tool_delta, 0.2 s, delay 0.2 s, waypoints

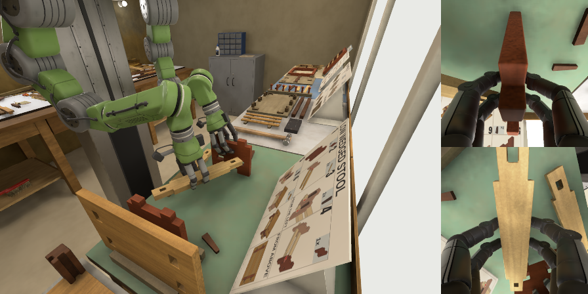R -94 392 465, 9 99 6, -52 0 85, 37, tips 19 -26 146, 18 27 146, -18 27 146, -18 -26 146. L 19 388 617, 37 91 -21, 49 0 87, 11, tips 19 12 145, 18 -15 146, -18 -14 145, -18 13 145. Base. Camera 485, -2 52 85, 100 4 0

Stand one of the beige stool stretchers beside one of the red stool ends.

R507505534498499475485t500532486i500454476m500454475r500544476 L501500501500500500489t500470481i500543471m500542471r500459471
